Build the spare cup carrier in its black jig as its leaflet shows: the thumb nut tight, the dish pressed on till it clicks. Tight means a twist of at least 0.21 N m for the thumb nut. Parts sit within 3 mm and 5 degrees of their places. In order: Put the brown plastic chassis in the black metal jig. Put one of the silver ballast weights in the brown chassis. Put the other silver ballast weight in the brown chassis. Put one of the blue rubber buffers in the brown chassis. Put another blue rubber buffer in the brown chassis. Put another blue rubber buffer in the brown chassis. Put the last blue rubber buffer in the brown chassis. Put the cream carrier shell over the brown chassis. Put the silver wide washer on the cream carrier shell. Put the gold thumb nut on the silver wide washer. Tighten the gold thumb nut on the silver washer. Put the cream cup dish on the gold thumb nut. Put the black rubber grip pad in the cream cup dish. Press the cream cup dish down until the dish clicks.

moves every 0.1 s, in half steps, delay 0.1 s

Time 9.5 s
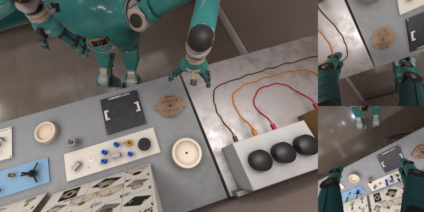C569 R412631356500600500599500487126t500425646i512574647m488574647e347608365 L525656337500600500401500514126t500575645i512426647m488426647e537606410

hold
B502500505
B509500516
B517500532
B524501546
B530501557
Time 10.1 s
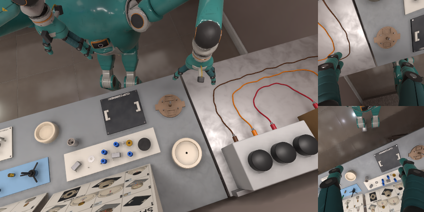C569 R418631351500600500600500494126t500425646i512574647m488574647e351607358 L531656339500600500400500507126t500575645i512426647m488426647e539606412

B534501565
B536501569
B535502568
B533502563
B528501554
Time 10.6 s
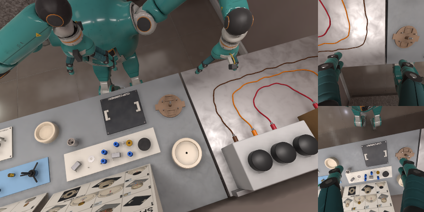C569 R442631335500600500598500519126t500425646i512574647m488574647e374608326 L555656352500600500402500482126t500575645i512426647m488426647e543606424

B521500541
B514500527
B506500512
hold
hold
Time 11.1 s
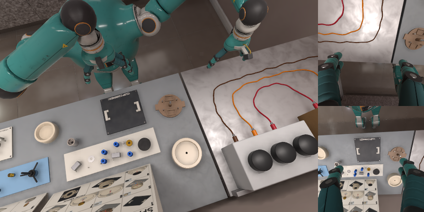C569 R454631329500600500596500530126t500425646i512574647m488574647e391607311 L564656359500600500404500471126t500575645i512426647m488426647e545606431

hold
hold
hold
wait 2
E493502
E470508
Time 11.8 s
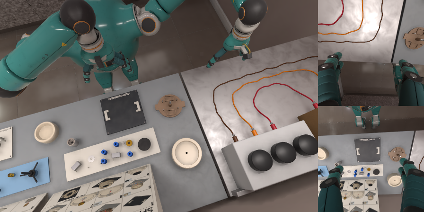C569 R453631330500600500596500529126t500425646i512574647m488574647e391608311 L564656360500600500404500471126t500575645i512426647m488426647e545606431

E439516
E412522
E402524
E415521
E445514
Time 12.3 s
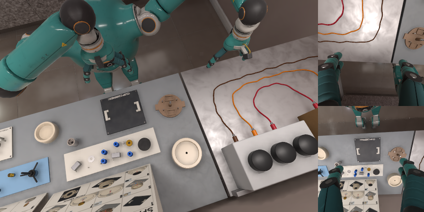C569 R453631330500600500596500529126t500425646i512574647m488574647e391608311 L564656359500600500404500471126t500575645i512426647m488426647e545606431

hold
hold
hold
hold
hold
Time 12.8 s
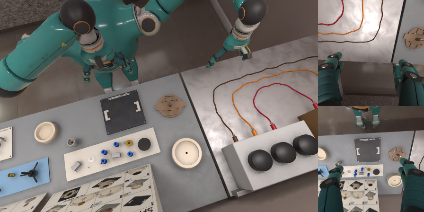C569 R453631330500600500596500529126t500425646i512574647m488574647e391608311 L564656359500600500404500471126t500575645i512426647m488426647e545606431

hold
R510488500500498500500t500504500i500496500m500496500e506486511
R522478499500494500500t500512500i500488500m500488500e515474523
R548486501500488500500e532472531
R571502501500480500500t500510499i500489499m500489499e554484533
R585516501500476500500t500507499i500490499m500490499e570502529
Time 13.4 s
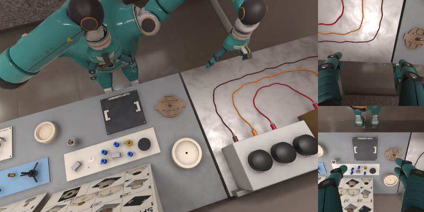C569 R461628330500600500593500536109t500436646i512562647m488562647e395603316 L564656360500600500404500471126t500575645i512426647m488426647e545606431

R589524500498472500500t500506500i500489500m500489500e578514530
R591528498498470498500t500506500i500488500m500488500e580518535
R591528500500468498500t500506500i500487500m500487500e578520542
R589530500500466500500t500507500i500488500m500488500
R585536501498466500500t500508500i500488500m500488500
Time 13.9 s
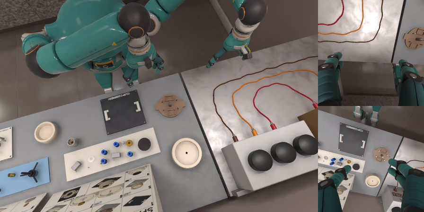C569 R486634330499600501580500561083t500445645i512546646m488546646e416606326 L564656359500600500404500471126t500575645i512426647m488426647e545606431

R571550501498468498500t500509500i500488500m500488500
R555560500498470498500t500509500i500488500m500488500
R541566498500472498500t500509500i500488500m500488500
R531566499500472498500t500509500i500495500m500495500
R522566499498474498500t500512500i500495500m500495500
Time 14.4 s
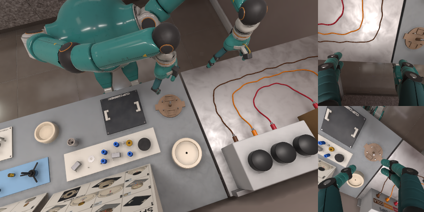C569 R502650330500600500559500581054t500458646i512529647m488529647e432616335 L564656359500600500404500471126t500575645i512426647m488426647e545606431

R516564500498476500500t500512500i500497500m500497500
R512562500500478500500t500512500e500526486
R510560500500480500500t500507499i500492499m500492499
R506558499500482500500t500503500i500499500m500499500
R504558501500482500500t500507498i500495499m500495499
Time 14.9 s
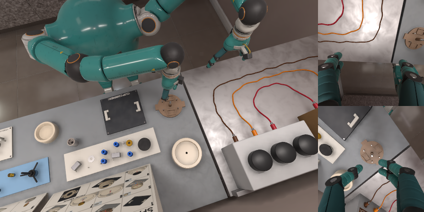C569 R506667330500600500540501592033t500473645i512523646m488523646e433624332 L564656359500600500404500471126t500575645i512426647m488426647e545606431

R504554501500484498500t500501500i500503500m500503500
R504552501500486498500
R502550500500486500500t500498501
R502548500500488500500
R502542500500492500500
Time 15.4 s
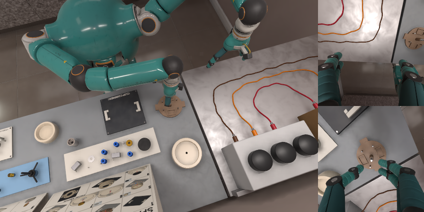C569 R507682330500600500526500597034t500474645i512525646m488525646e433633327 L564656359500600500404500471126t500575645i512426647m488426647e545606431

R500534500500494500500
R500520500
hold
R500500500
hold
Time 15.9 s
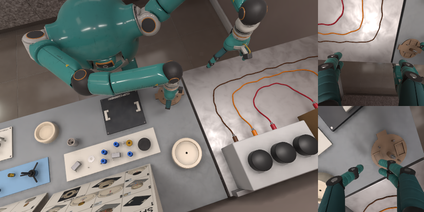C569 R507688330500600500522500597034t500474645i512525646m488525646e433637326 L564656359500600500404500471126t500575645i512426647m488426647e545606431

R500498502
R499482508e497482504
R499470520
R499482548
R497502572502500500500
R497518560
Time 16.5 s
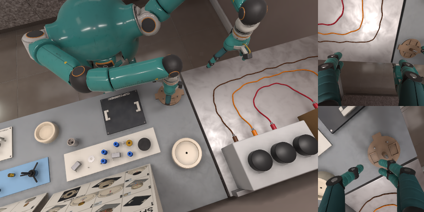C569 R507684335500600500522500597034t500474645i512525646m488525646e433634327 L564656359500600500404500471126t500575645i512426647m488426647e545606431

R498524536
R500516516
hold
R500502500
hold
R500502500
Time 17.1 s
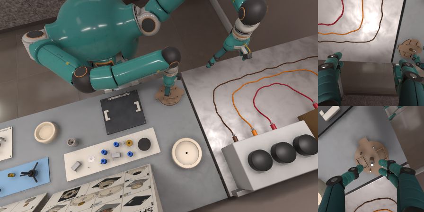C569 R506688345500600500522500597034t500474645i512525646m488525646e434636327 L564656359500600500404500471126t500575645i512426647m488426647e545606431

R502512498
R502524498
R502534498
R500538500e501516496
R500538502e502510498
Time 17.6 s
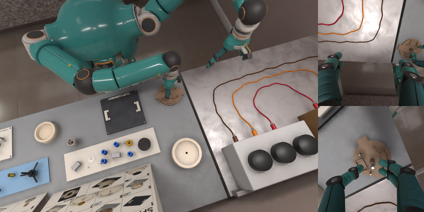C569 R507694344500600500522500597034t500474645i512525646m488525646e434639327 L564656359500600500404500471126t500575645i512426647m488426647e545606431

R500534500e502514498
R500520500
hold
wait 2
Rt500504500i500497500m500497500
Rt500505500i500496500m500496500
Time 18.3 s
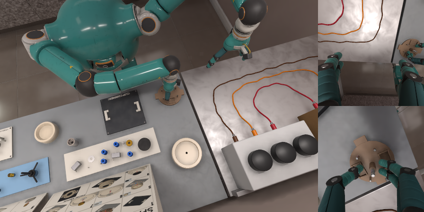C569 R506700344500600500522500597034t500474645i512525646m488525646e434642326 L564656359500600500404500471126t500575645i512426647m488426647e545606431

Rt500505500
Rt500505500i500496500m500496500
Rt500505500i500496500m500496500
Rt500505500i500496500m500496500
Rt500505500i500496500m500496500
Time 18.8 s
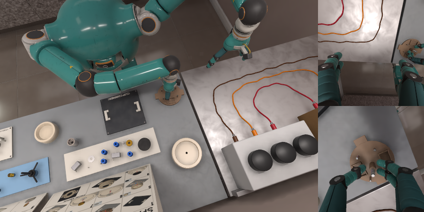C569 R507700344500600500522500597022t500481645i512520646m488520646e434641326 L564656359500600500404500471126t500575645i512426647m488426647e545606431

Rt500505500i500496500m500496500
Rt500505500i500496500m500496500
Rt500505500i500496500m500496500
Rt500505500i500496500m500496500
Rt500499500i500496500m500499500
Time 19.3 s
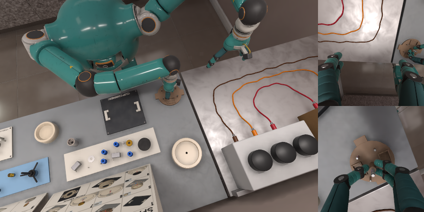C569 R507700344500600500522500597010t500488646i512515646m488515646e434641326 L564656359500600500404500471126t500575645i512426647m488426647e545605431

Rt500499500i500496500m500501500
Rt500502499i500501500m500499500
Rt500515494i500493497m500490497
Rt500523488i500485493m500483493
R500496500t500523488i500483492m500482492
R496480499m500481492
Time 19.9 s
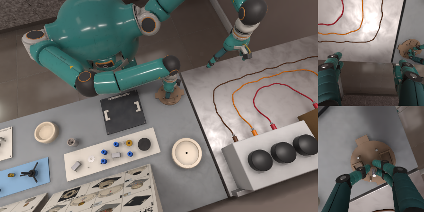C569 R506700344500600500522500597003t500492645i512511646m488514646e434642326 L564656359500600500404500471126t500575645i512426647m488426647e545606431

R485462494t500520489
R458460483500498500500m500481492
R431468473500496500500t500521488i500484493m500480491
R410480466500494500500t500524486i500482491m500478489e424486432
R402488465500494502500t500526484i500480490m500476488e415490436
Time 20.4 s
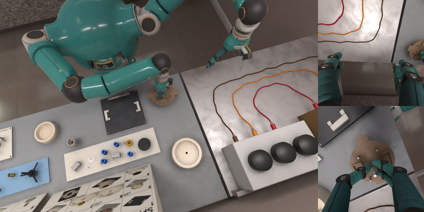C569 R495692340501600500520500598002t500492644i512510645m488513646e426638319 L564656359500600500404500471126t500575645i512426647m488426647e545606431

R399492462500494502500t500527482i500479489m500475487e412494442
R397492462502494502500e405494447
R397492462502492500500t500527483
R401492462500492500500
R406498465500494502500
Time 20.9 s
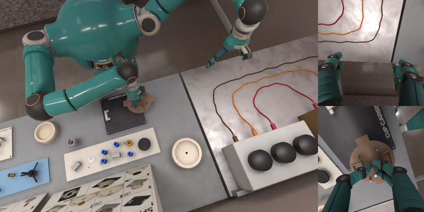C569 R467689330501600500514500599002t500493644i512510645m488513646e401636303 L564656359500600500404500471126t500575645i512426647m488426647e545606431

R416500469502496502500
R435508476
R456514483500498502500e457504493
R479510493e480498497
hold
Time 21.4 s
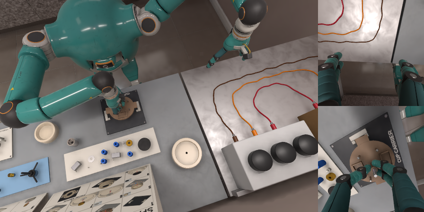C569 R449691323500600500511500599002t500493644i512510645m488513646e380638298 L564656359500600500404500471126t500575645i512426647m488426647e545606431

hold
hold
R501506496504498501500t500526484m500474487
R501514492506494499500
R501516492509494497500
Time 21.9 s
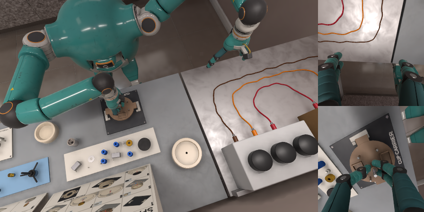C569 R449692323500600502509498600002t500493644i512510645m488513646e379638297 L564656360500600500404500471126t500575645i512426647m488426647e545606431

R503516494509494497500
R501516496506494499500
R501516496
R500516498
R500514500
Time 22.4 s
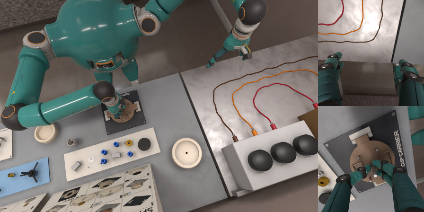C569 R449697321501600507505493600002t500493644i512510645m488513646e377643297 L564656359500600500404500471126t500575645i512426647m488426647e545606431

R500508500
hold
hold
R502506500502498500500t500514493i500489495m500486494
Rt500499500i500499500m500499500
Rt500498500i500501500m500501500
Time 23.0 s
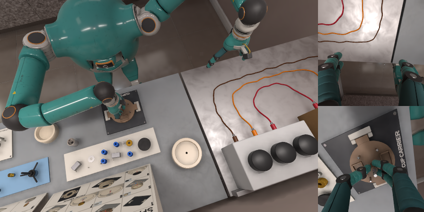C569 R449698322501600508504492600002t500493644i512510645m488514646e377644296 L564656360500600500404500471126t500575645i512426647m488426647e545606431

Rt500497500i500502500m500502500
Rt500497500i500504500m500504500
R500500500498502500500t500492500i500507500m500507500
R502484500t500491500i500509501m500507500
R502470500500500500500t500493501i500509501
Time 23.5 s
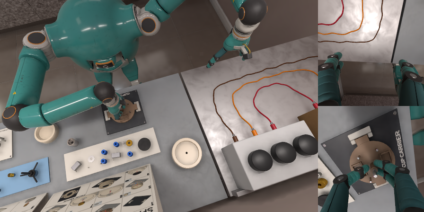C569 R449698322501600507504493600014t500486644i512515645m488519646e377644296 L564656359500600500404500471126t500575645i512426647m488426647e545606431

R500478500t500496501i500505501m500500501
Ri500500501m500497501
Rm500497500
R500500500
R500496500t500495500i500503500m500504500
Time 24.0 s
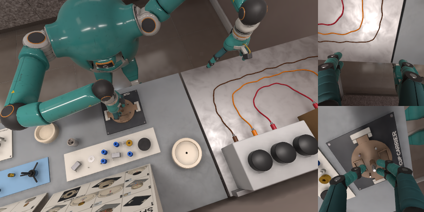C569 R449694321501600507504493600022t500480645i512520647m488520647e377642297 L564656359500600500404500471126t500575645i512426647m488426647e545606431

R501478496500504500500t500490500i500508500m500509500
R500460486500510500500t500491500
R497462455498528500500e486472502
R493478424498548502500m500502500e479480503
R493494404495564503500e482490501
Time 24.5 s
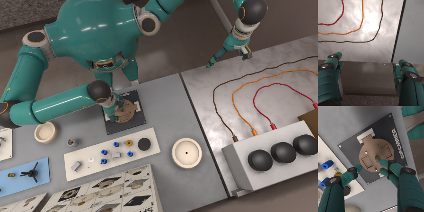C569 R449687315502600506520493598039t500471645i512527647m488528647e376638297 L564656360500600500404500471126t500575645i512426647m488426647e545606431

R494508396495574503500e484500500
R494514394495580503500e494504499
R494518396495580503500e498504500
R493518400497572504500e508504499
R494520408497560504500e518508499
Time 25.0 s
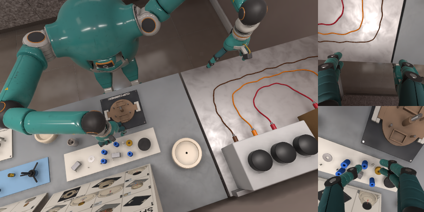C569 R447690286501600502579498561040t500471645i512528647m488528647e373637297 L564656359500600500404500471126t500575645i512426647m488426647e545606431

R496524431497542504500e518510499
R497524455498524502500
R499514478
R499504494498502500500
hold
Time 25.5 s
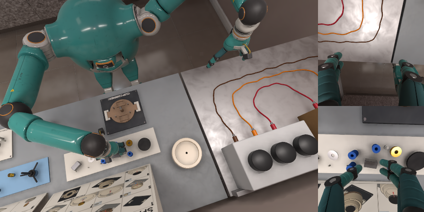C569 R446694272500600501593500536040t500471645i512528647m488528647e376640297 L564656359500600500404500471126t500575645i512426647m488426647e545606431

hold
R500504502
R497510504498498500500
R495516503
R498520502
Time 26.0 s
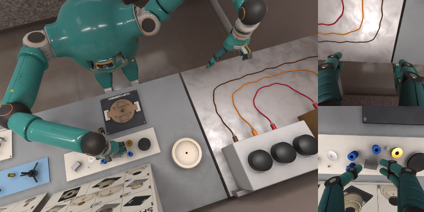C569 R446696273500600500593500537040t500471645i512528647m488528647e376640297 L564656359500600500404500471126t500575645i512426647m488426647e545606431

R500524502
R500522500
R500512500
R500504500
hold
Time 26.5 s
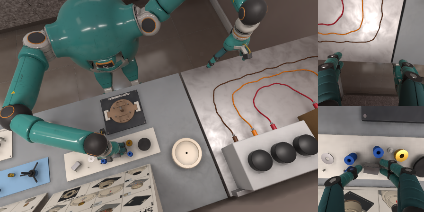C569 R446701273500600500593500537040t500471645i512528647m488528647e375643296 L564656359500600500404500471126t500575645i512426647m488426647e545606431

hold
Rt500505500i500495500m500495500
hold
Rt500505500i500495500m500495500
Rt500505500i500495500m500499500
Rt500505499i500496499m500495499
Rt500517494i500487496m500486496
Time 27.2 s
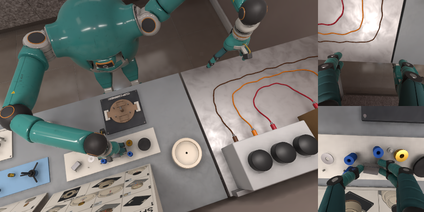C569 R446701273500600500593500537031t500475646i512523647m488525647e375643296 L564656359500600500404500471126t500575645i512426647m488426647e545606431

Rt500527487i500480492m500476491
Rt500527487i500481492m500475490
R500490500t500524489i500488495m500472490
R500470500t500519492i500497499m500471490
R502454514500498500500t500516494i500502502m500474492
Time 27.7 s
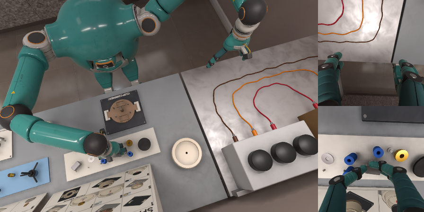C569 R446700273500600500593500537015t500483643i512502639m488528647e375643296 L564656359500600500404500471126t500575645i512426647m488426647e545606431

R506452541500496500500t500514495i500503502m500475492
R510464568500492500500t500512496i500504503m500476493e494476501
R513482587500490500500t500510497m500477494e495482503
R514496595500490500500t500508497i500505502m500479494e500490502
R515504601502488500500t500507498i500505502m500481495e508496501
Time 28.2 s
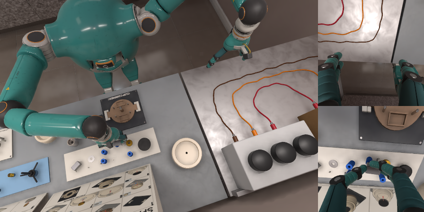C569 R448690286500600499591500542017t500482644i512505642m488528648e374637297 L564656359500600500404500471126t500575645i512426647m488426647e545606431

R515506599502488500500t500506498i500506502m500483495e516492502
R514508593502490500500t500506498
R511514576502492500500t500506498i500503501
R508520552m500483495
R504516529500498500500t500508497m500483495
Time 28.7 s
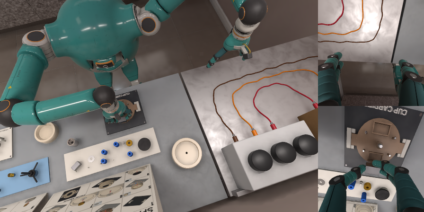C569 R451693312500600500586500551022t500479645i512511644m488526647e378636298 L564656360500600500404500471126t500575645i512426647m488426647e545606431

R500506512t500510497i500499500m500483495
Rt500511496i500498499m500482495
hold
hold
R498502498502500498500
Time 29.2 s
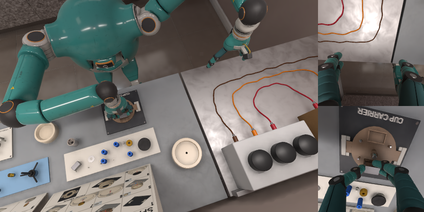C569 R452695316500600500586500551022t500479645i512511644m488525647e380637298 L564656359500600500404500471126t500575645i512426647m488426647e545606431

R498506498502498498500
R496508499500498498500
R498510500
R498512500500500498500
R500512500
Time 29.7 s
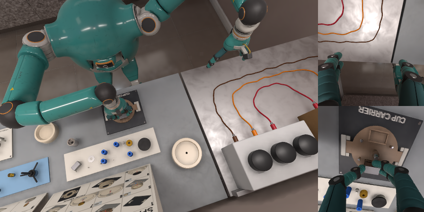C569 R451696315501600500585499552022t500479645i512510643m488525647e378638297 L564656359500600500404500471126t500575645i512426647m488426647e545606431

R500508500
hold
hold
R500500500500498500500t500508497m500487496
Rt500503499m500495499
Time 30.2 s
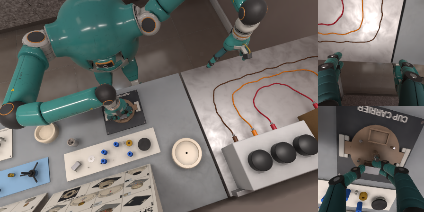C569 R451698315502600501585498552022t500479645i512510643m488525647e378639297 L564656359500600500404500471126t500575645i512426647m488426647e545606431

Rt500499500i500501500m500501500
Rt500498500i500502500m500502500
R500500500500502500500t500497500i500504500m500503500
R500496500t500496500i500505501m500504500
R498478498t500494500i500512502m500505499
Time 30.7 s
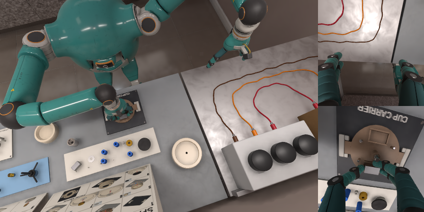C569 R451698315502600501585498552027t500476645i512512643m488528647e378639297 L564656359500600500404500471126t500575645i512426647m488426647e545606431

R493460491500498500500t500496500i500513502m500501499
R472462469500492500500i500511502m500498499
R450478446500486502500t500499500i500507502
R436490427500480502500i500504501e433500502
R431498421500476500500e426502505
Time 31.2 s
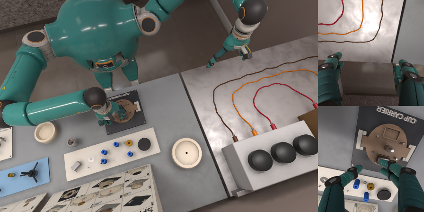C569 R443691307501600501581499559039t500471645i512526646m488529646e371637297 L564656359500600500404500471126t500575645i512426647m488426647e545606431

R428500418500472500500e430506507
R428502418498472502500e434506510
R428504418498472502500e444504512
R428502418498470502500
R426502418498470502500
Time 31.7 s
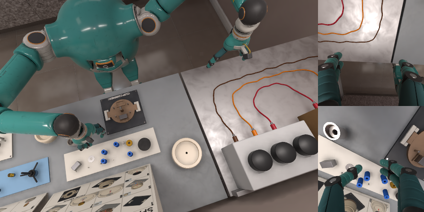C569 R423691284501600501563499578040t500471645i512528646m488528646e352638300 L564656359500600500404500471126t500575645i512426647m488426647e545606431

R427504420500474502500
R433506423500476500500
R440510432498480500500
R455514449498486502500
R471518467498492502500
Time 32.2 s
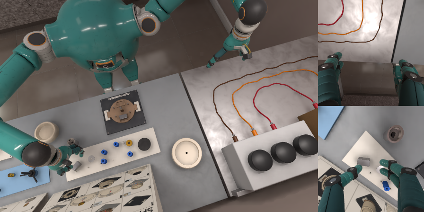C569 R405693264500600501544499590040t500471645i512528646m488528646e342641302 L564656359500600500404500471126t500575645i512426647m488426647e545606431

R488514484
hold
hold
R500500502
hold
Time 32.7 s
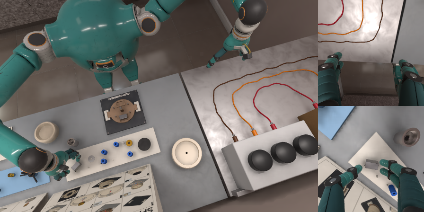C569 R403695261500600500542500591040t500471645i512528646m488528646e341642302 L564656359500600500404500471126t500575645i512426647m488426647e545606431

R500510502
R500520502
R500526502
R500526500e496504501
R500518500
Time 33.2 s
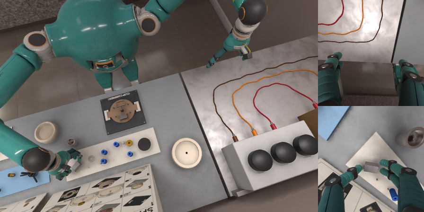C569 R402699261500600500542500591040t500471645i512528646m488528646e341644302 L564656359500600500404500471126t500575645i512426647m488426647e545606431

hold
R500500500500498498500
R500500500
hold
Rt500504500i500496500m500496500
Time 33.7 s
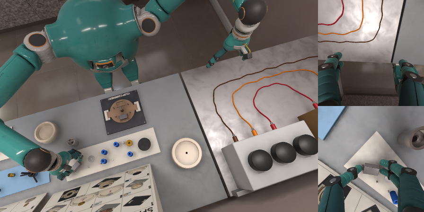C569 R402701261501600500541500591040t500471645i512528646m488528646e340644303 L564656359500600500404500471126t500575645i512426647m488426647e544606431

Rt500505500i500495500m500490500
Rm500495500
Rt500505500i500496500m500495500
Rt500499500i500496500m500501500
Rt500501500i500500501m500499500
Rt500513496i500492498m500489497
Rt500525490i500484494m500480493
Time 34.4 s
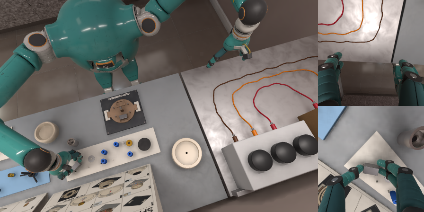C569 R402701261501600500541500591032t500474646i512522647m488524647e340644303 L564656359500600500404500471126t500575645i512426647m488426647e544606431

R502496500t500532484i500478490m500474489
R503476505500502500500t500526488i500485494m500474490
R508454515500504500500t500521491i500493498m500470489
R524450542500510500500t500516494i500501502m500472491
R542458567500516500500t500514495m500473492
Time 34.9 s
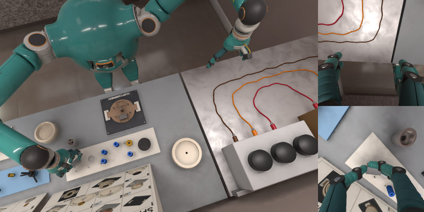C569 R404694264501600500544500590015t500484643i512502639m488529648e340642303 L564656359500600500404500471126t500575645i512426647m488426647e544606431

R553470587502520500500t500512496i500504502m500475492
R560480598502522500500t500510497i500505502m500477493e521480495
R561486601502524500500t500508497i500506502m500479494e531478493
R561486602502526500500t500507498i500506502m500480495
R561488602502526500500t500506498m500482495
